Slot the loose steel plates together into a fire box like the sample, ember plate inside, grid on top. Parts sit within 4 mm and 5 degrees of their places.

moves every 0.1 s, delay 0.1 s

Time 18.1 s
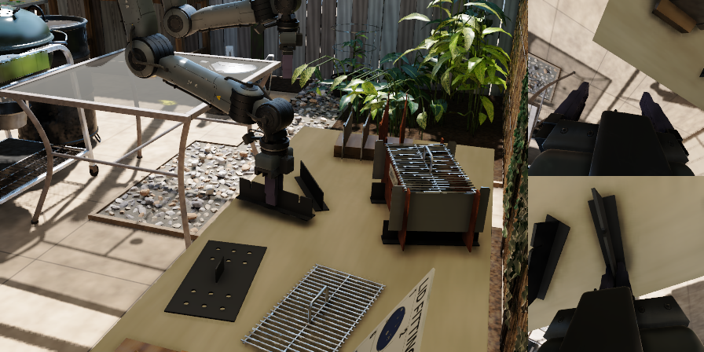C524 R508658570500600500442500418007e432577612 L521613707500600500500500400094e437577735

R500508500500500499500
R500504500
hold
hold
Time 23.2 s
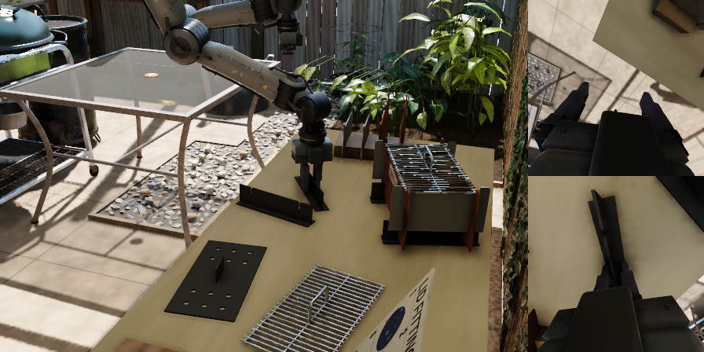C524 R533661597500600500402501481013e455570621 L521613707500600500500500400094e437577735

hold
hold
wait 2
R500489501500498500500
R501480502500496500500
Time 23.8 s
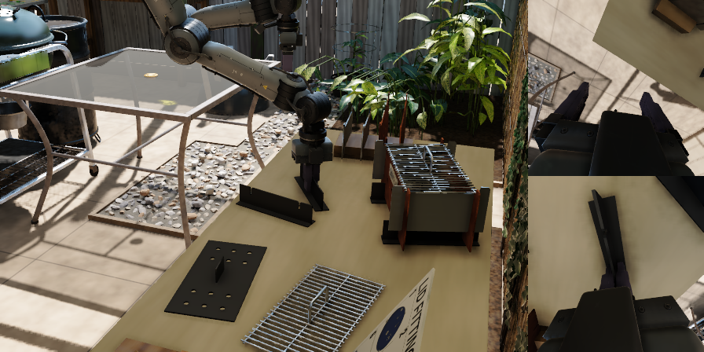C524 R533661598500600500402500480007e455570621 L521613707500600500500500400094e437577735

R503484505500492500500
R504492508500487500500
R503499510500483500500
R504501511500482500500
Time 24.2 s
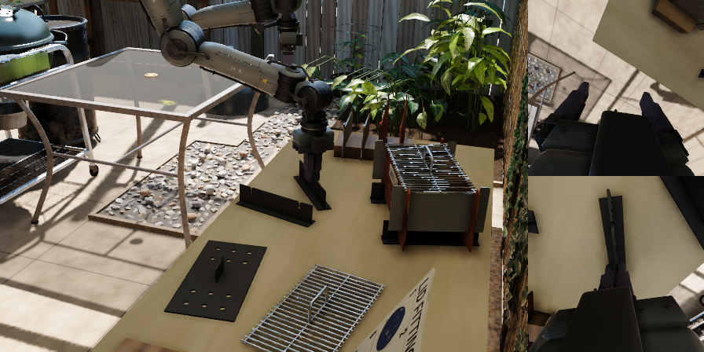C524 R534655600500600500406500465010e452572621 L521612707500600500500500400094e437577735

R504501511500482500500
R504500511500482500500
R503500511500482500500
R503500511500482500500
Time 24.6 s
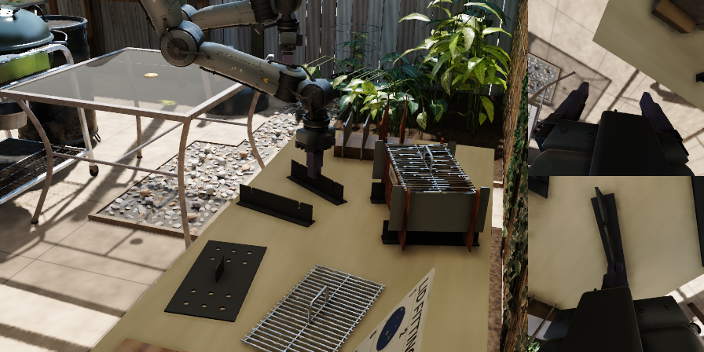C524 R536655605500600500420500440003e452572620 L521613707500600500500500400094e437577735

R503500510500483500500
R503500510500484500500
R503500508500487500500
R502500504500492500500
